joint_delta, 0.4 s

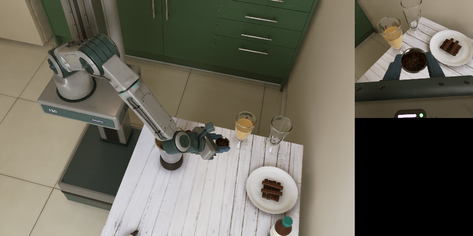R joints -55 46 11 91 70 45 57, 201 640 219, -53 62 -58, 76 65 0, 45. Torso joints 546. Camera 862 646 1259, -57 -15 -81, -26 97 0

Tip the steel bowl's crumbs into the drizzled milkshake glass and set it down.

R445518509458483489536490
